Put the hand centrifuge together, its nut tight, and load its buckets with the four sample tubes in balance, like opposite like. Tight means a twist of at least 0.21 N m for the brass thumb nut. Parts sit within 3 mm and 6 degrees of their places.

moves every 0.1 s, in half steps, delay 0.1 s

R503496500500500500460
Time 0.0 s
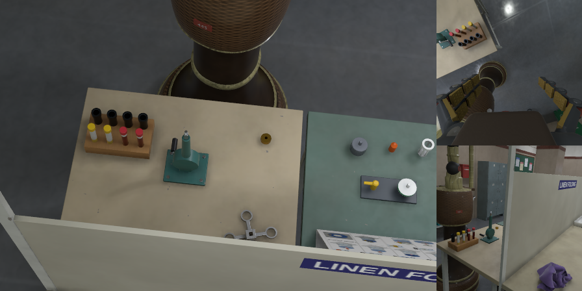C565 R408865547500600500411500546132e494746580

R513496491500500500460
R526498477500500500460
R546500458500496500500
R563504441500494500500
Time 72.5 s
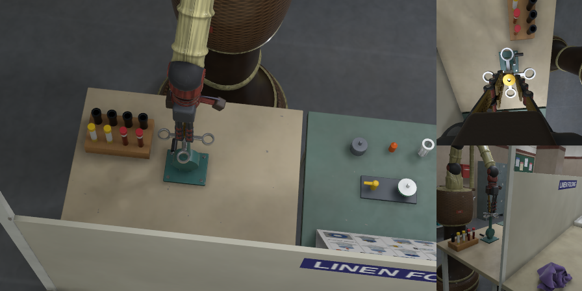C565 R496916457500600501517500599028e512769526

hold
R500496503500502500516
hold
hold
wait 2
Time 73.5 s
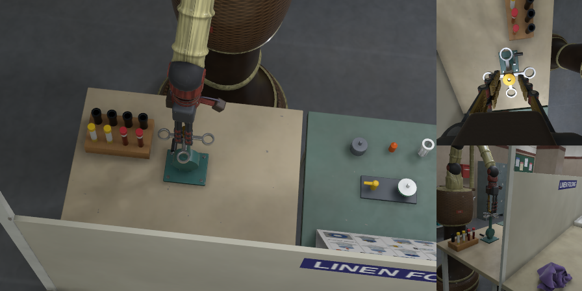C565 R496916457500600501519499598044e512769526

hold
R498498504500500500470
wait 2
R500496503
hold
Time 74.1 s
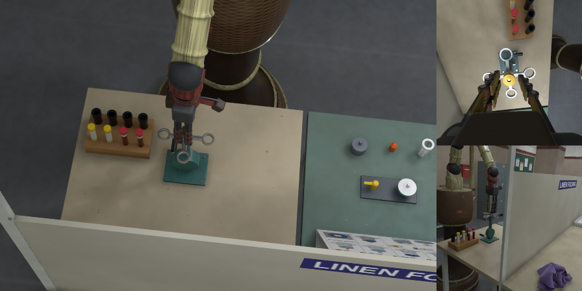C565 R495916457499600501519499598043e512769526

hold
hold
hold
hold
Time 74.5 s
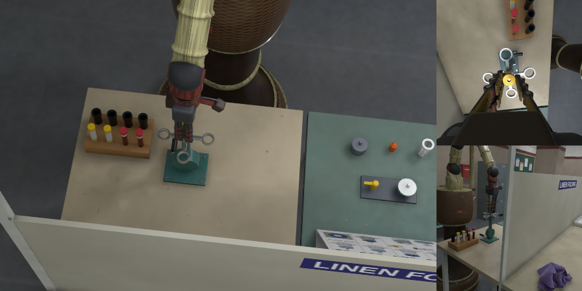C565 R495916457499600501519499598028e512769526

hold
R500496503500504500500
R500496503498516501500
R500496503498526501500
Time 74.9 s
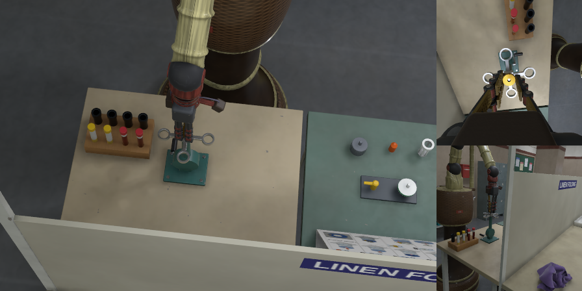C565 R496916457499600501520499598028e512769526

R500496503500528500500
R498496504499524498500
R498496504499518498500
R498496504500514500500
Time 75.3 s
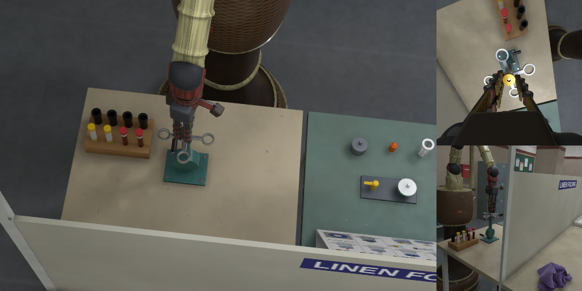C565 R496916457500600500537500593028e512769526

R498496504500510500500
R500496503500500500500
hold
R498496504500496500500
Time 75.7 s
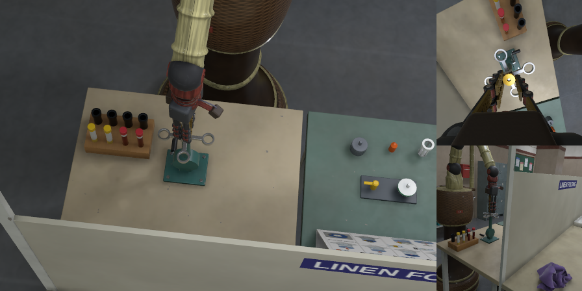C565 R496916457500600501541499591028e512769526

hold
hold
R500496503500526500500
R500496503500554500500
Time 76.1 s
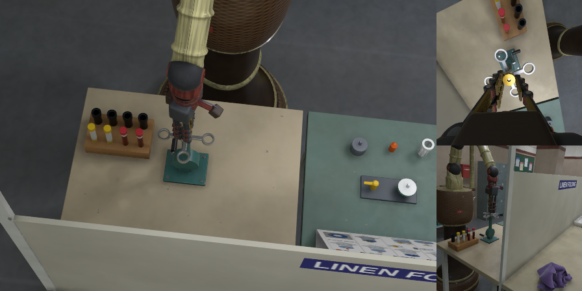C565 R496916457500600501541499591028e512769526

R498496504500570500500
R499496506500566500500
R500496503498542501500
R500498503498518501500
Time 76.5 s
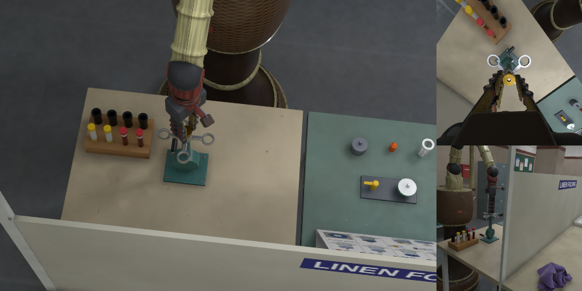C565 R496916457500600501577499564029e512769526

R500498503500504500500
hold
hold
R498496504500500500512
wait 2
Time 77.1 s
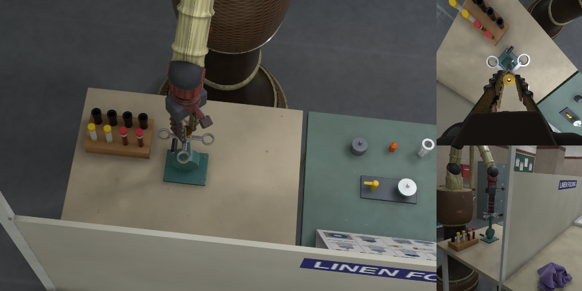C565 R496916457500600500579500562028e512769526

hold
hold
hold
R501494502
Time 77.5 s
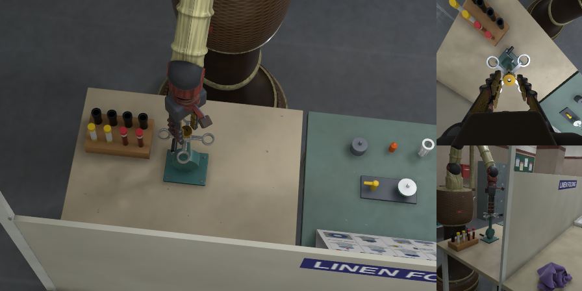C565 R495916457500600500579500562040e512769526

R501478502
R498462504
R491454511500496500500
R481460521500490500500
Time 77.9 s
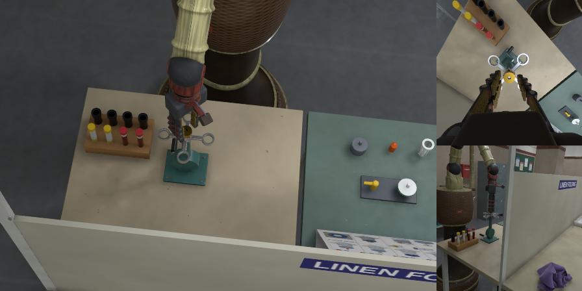C565 R495911457500600500579500562040e512767528

R462474536500480500500
R444490552500470500500
R433512564502464499500
R430526567500462500500
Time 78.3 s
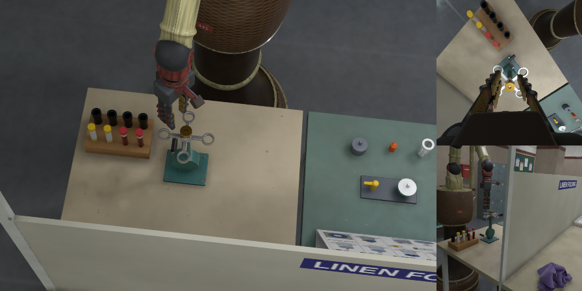C565 R487908465500600500567500574040e510763535

R433542564500462500500
R439552560501462502500
R446564552501462502500
R453574548501460502500
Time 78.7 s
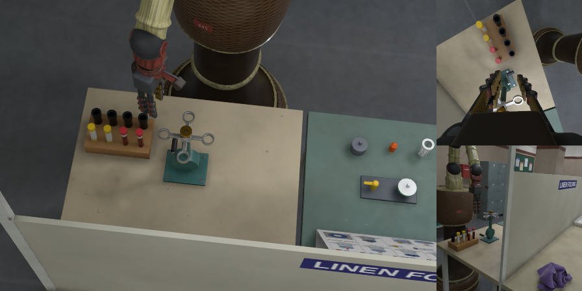C565 R473917478501600500544499590040e502764537

R459582539500460503500
R469586532500462503500
R481582521498468501500
R490570514498476501500
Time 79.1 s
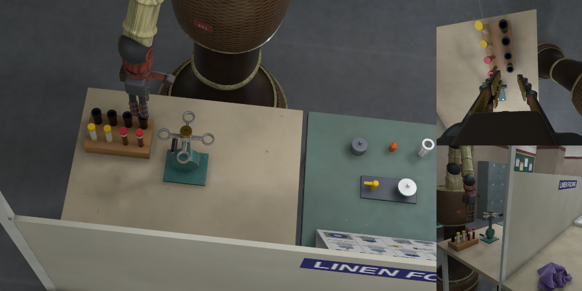C565 R465937485501600501516499599040e491776530

R495550506498486501500
R501530504
R501512502
R501502502
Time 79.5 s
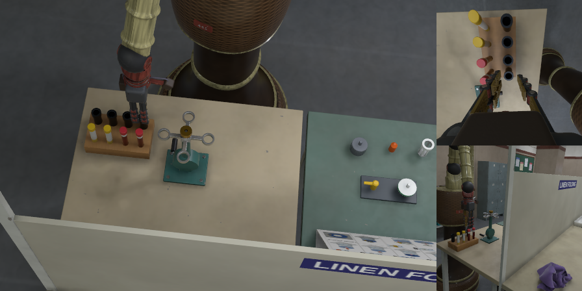C565 R465945486501600500509499600040e489782527

R498498501
hold
hold
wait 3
R501498502
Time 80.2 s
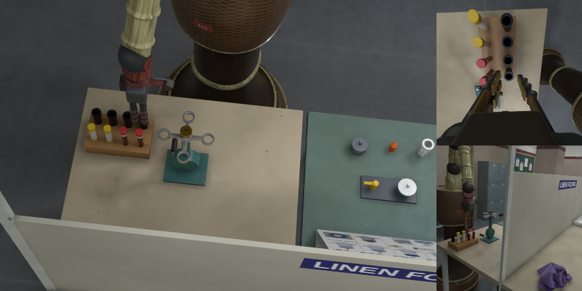C565 R465946486500600500510500600040e488782527

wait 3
R501510502
R501524502500502500500
R502528503
R501522504
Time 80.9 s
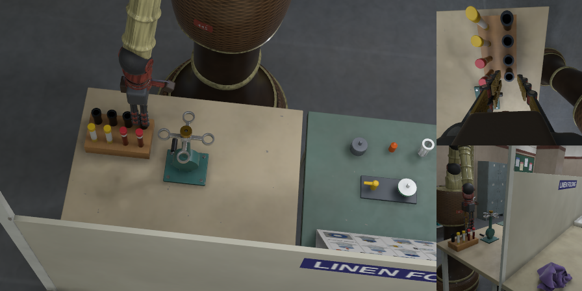C565 R465948486500600500510500599040e488784525

R500512503
hold
hold
R501496504500500500477
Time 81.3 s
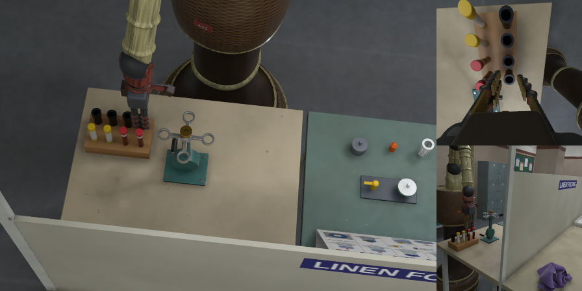C565 R465952486500600500511500599040e487787524

hold
hold
hold
hold
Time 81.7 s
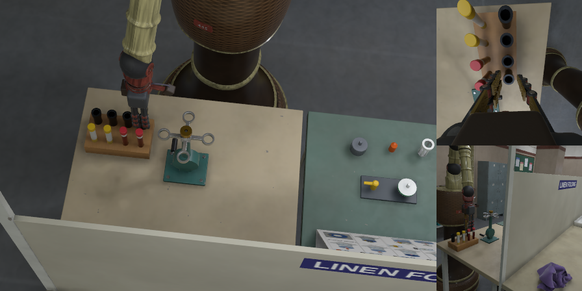C565 R465952486500600500510500599037e487787524

hold
hold
hold
hold
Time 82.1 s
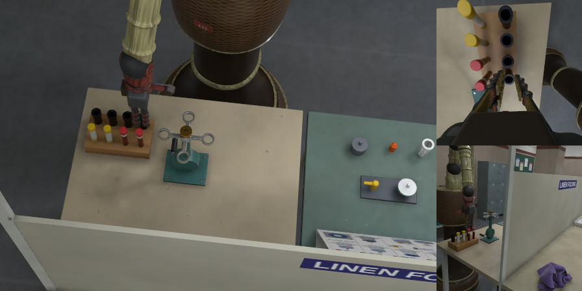C565 R465952486500600500510499599026e487787524

hold
R498478501
R498454501
R501426502
R502408503
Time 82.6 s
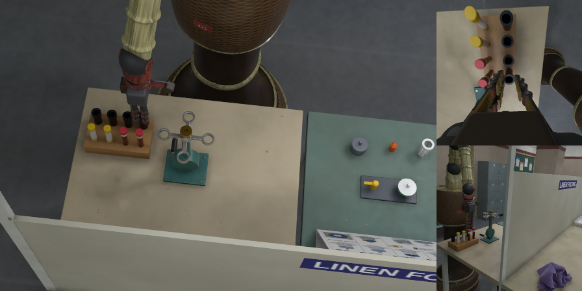C565 R465946486500600500510500599026e488784525

R504394499
R509388496
R516386491
R521388485
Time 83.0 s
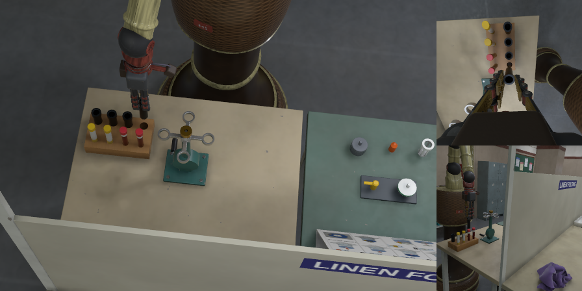C565 R467925485500600500511500599026e495770535

R532392480
R540396474
R551402469
R560410463
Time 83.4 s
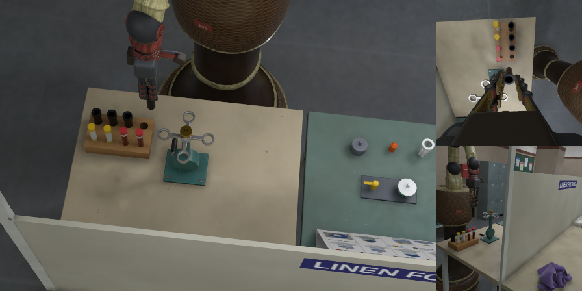C565 R475901479499600500511500599026e506756546

R571424455
R578436448
R586456445
R589474442
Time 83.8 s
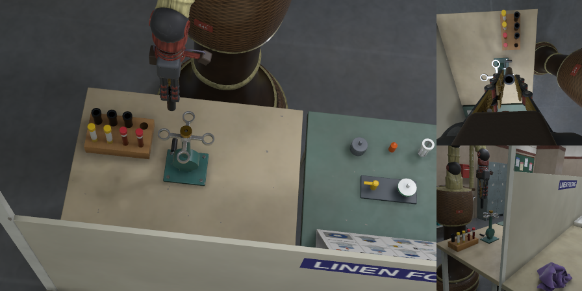C565 R488889470499600500511500599026e512753548

R589500442
R582518447
R563538461
R542544476
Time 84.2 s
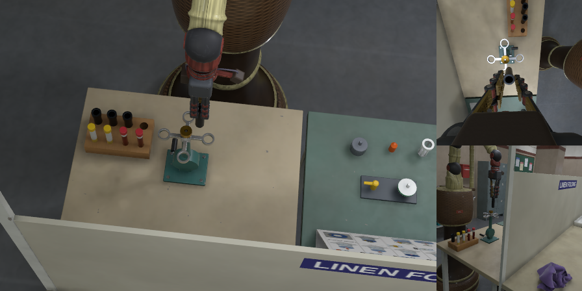C565 R506890458499600501511499599026e518755541

R520540491
R507528500
R501512504
R501504504
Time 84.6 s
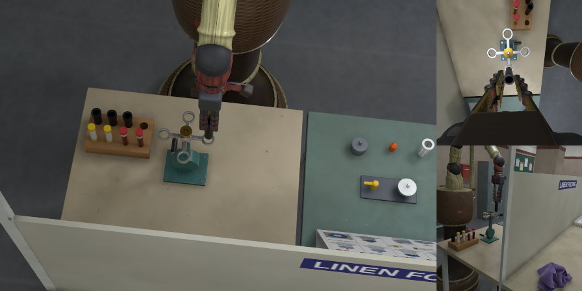C565 R510898455500600501511499599026e520759535

hold
hold
hold
hold
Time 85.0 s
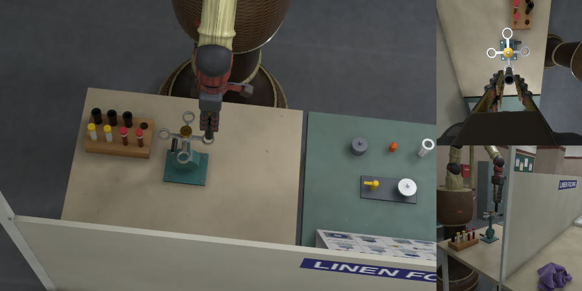C565 R510898455500600500511500599026e520760534

hold
R498496504
R498496504
R496496505
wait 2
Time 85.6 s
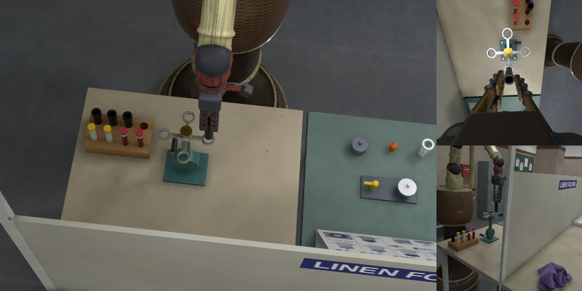C565 R510898455500600500511500599026e520760535

hold
R498504504
R496510505
R496514505
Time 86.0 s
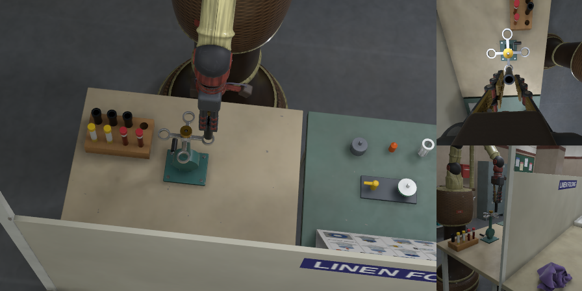C565 R510900456500600501511499599026e520760534

R498514504
R500520503
R500530503
R498548504
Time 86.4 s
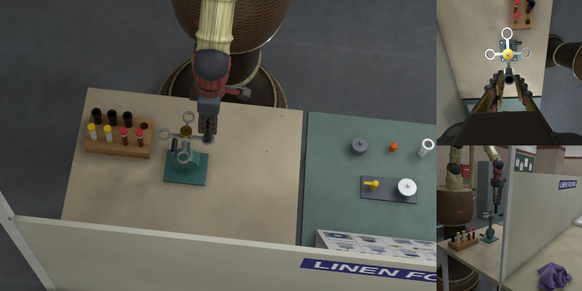C565 R510904456500600500511500599026e519762532

R498558504
R500560503
R500552503
R498534504
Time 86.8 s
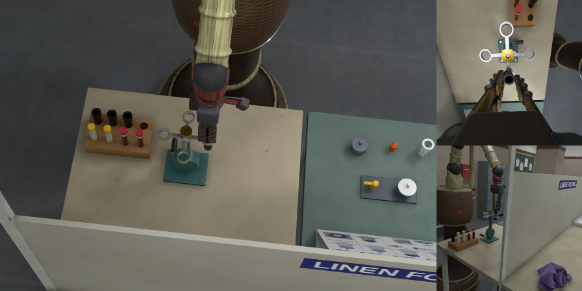C565 R510916456500600501511499599026e518768526

R499518506
R499506506
hold
hold
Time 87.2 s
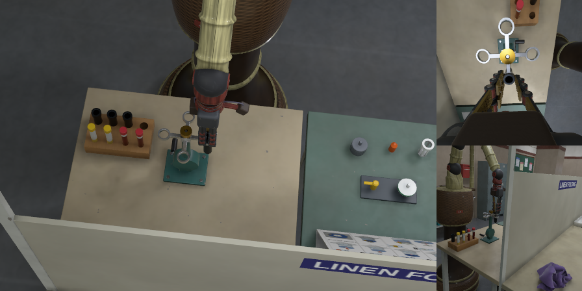C565 R510920456500600500511500599026e518770524

R498498504500500500510
hold
hold
hold
hold
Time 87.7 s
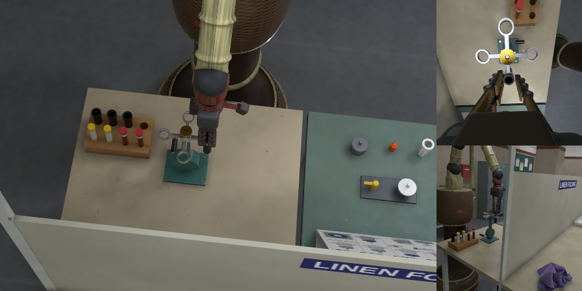C565 R509920456500600500511500599035e518771523

hold
R500484503
R500466503
R493446507500500500505
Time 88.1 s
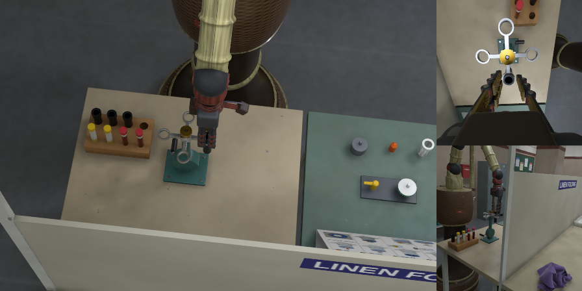C565 R510920456500600501511500599036e518770524

R482434515
R460434526
R436448538
R416472547500500500500
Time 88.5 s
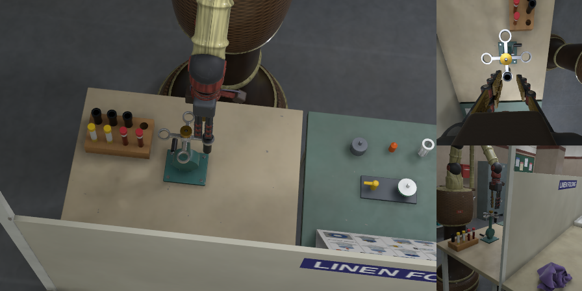C565 R506908458500600500510500599036e517763531

R403494553
R401514557
R403526556
R407540556
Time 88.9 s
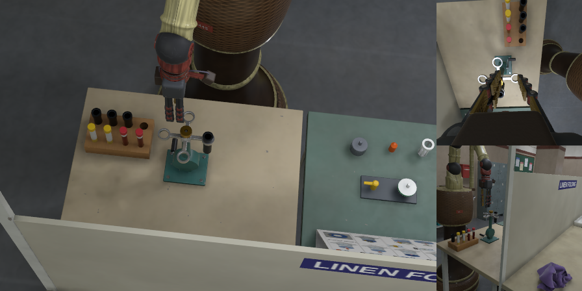C565 R487906468501600500510500599041e509760538

R408550553
R414562551
R420570546
R429582542
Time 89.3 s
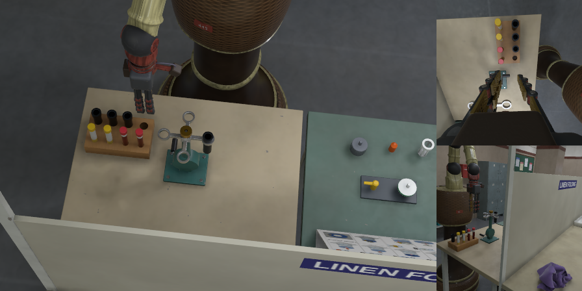C565 R468916479501600500510500599041e498765538

R442590536
R458590527
R474584518
R487564509
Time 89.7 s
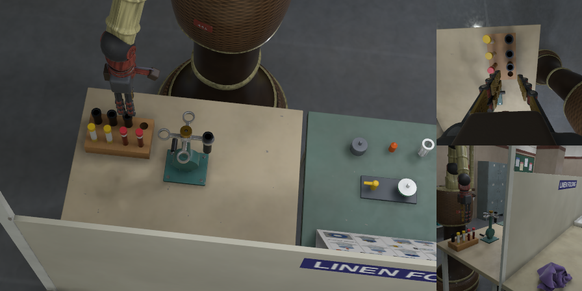C565 R456934486501600500510499599041e486776532

R496544505
R501522502
R501510502
hold
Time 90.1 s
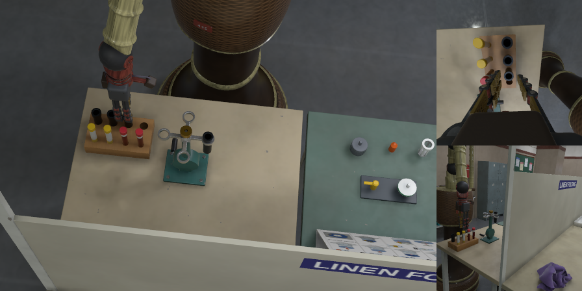C565 R454945487501600501510499599041e482783528

R501498502
hold
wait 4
R503498500
hold
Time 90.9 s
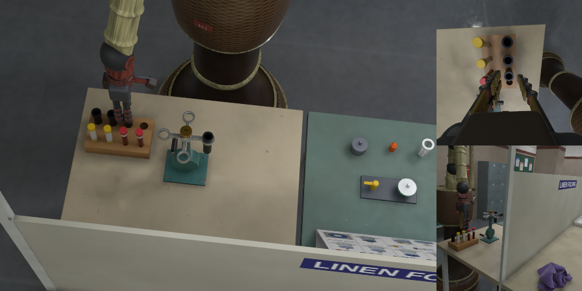C565 R454945487500600500510500599041e482784528

hold
hold
R501510502
R503524500
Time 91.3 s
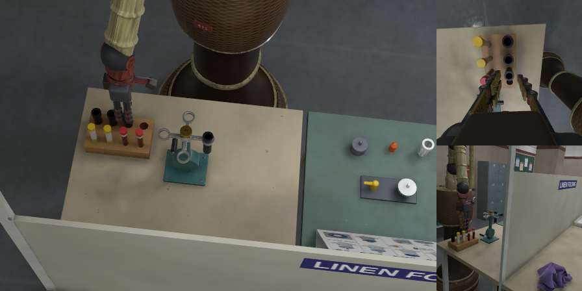C565 R454946487500600500510500599041e483784528

R503530500500498500500
R501524502
R500510503
R501502504
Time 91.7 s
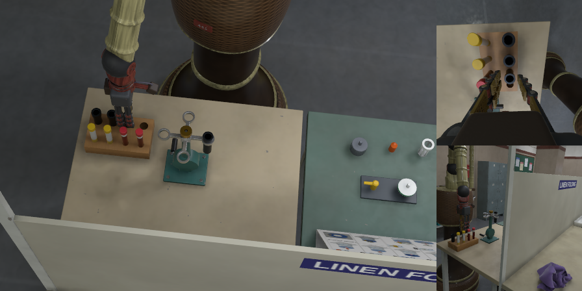C565 R455952486500600500509499600041e481788525

hold
R500496503500500500476
hold
hold
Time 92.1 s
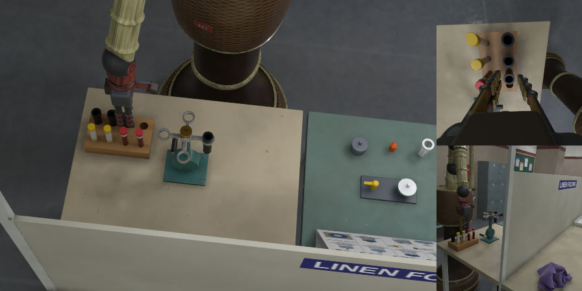C565 R454952487500600500509500600041e481788525

R501498502
hold
hold
hold
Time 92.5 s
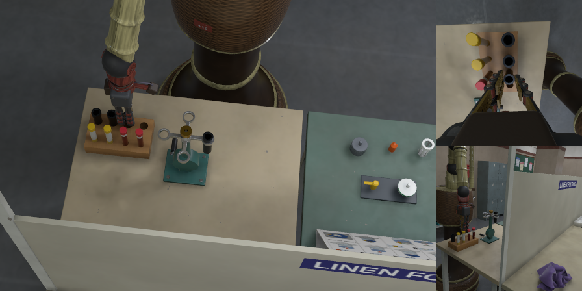C565 R454952487500600500509500600027e481788525

hold
hold
hold
R500478503
R501456502
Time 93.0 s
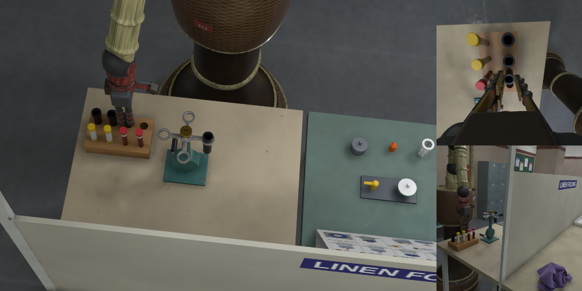C565 R454952487500600500509500600026e481788525

R501428502
R503410500500496500500
R507396495500488500500
R512390489502478499500
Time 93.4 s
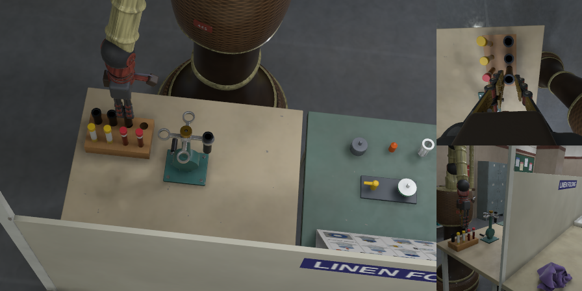C565 R455936486499600500507500600026e487775533

R521390481502474499500
R528394470502474499500
R537402459502474499500
R543408453502472499500
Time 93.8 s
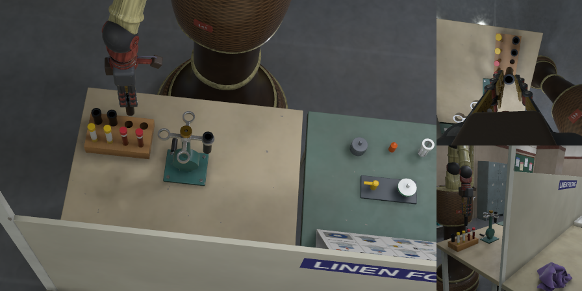C565 R458917482499600500492500600026e494766539

R550416446499472498500
R558424440499474498500
R563432434499474498500
R565442430502474499500
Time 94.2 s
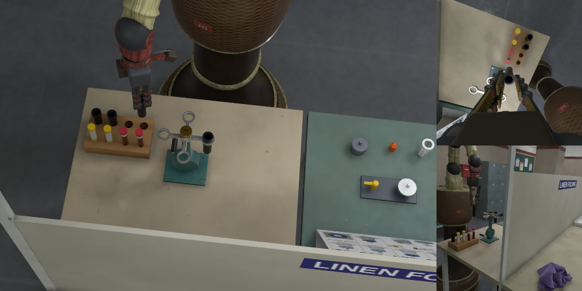C565 R469900471499600500473500596026e503759541

R568456426502474499500
R571468423499474498500
R570486426499474498500
R564500431499476498500
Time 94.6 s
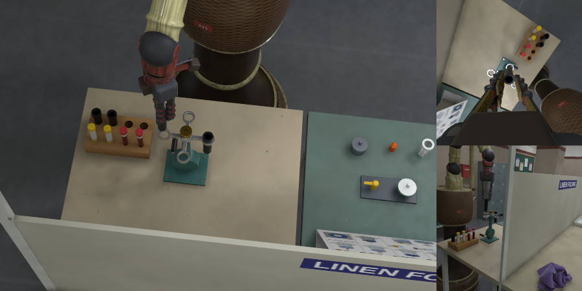C565 R485890453499600500453499589026e510760534

R549520448499482498500
R533532467497490500500
R517532486497496500500
R503524498
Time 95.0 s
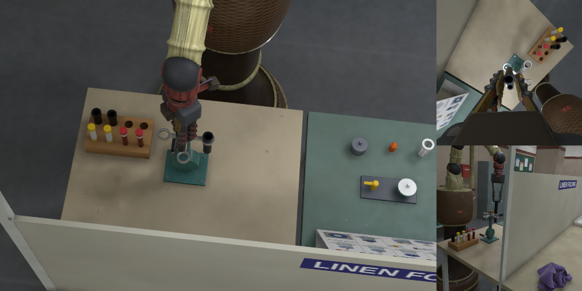C565 R494895442499600501444499583026e513765527

R498512504499500498500
R498504504
hold
hold
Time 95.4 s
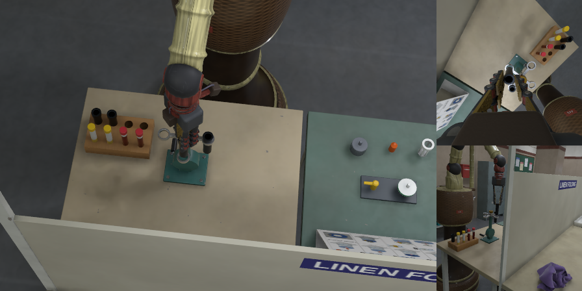C565 R494898442500600500444500583026e512766526

hold
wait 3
R498496504
R496494505
hold
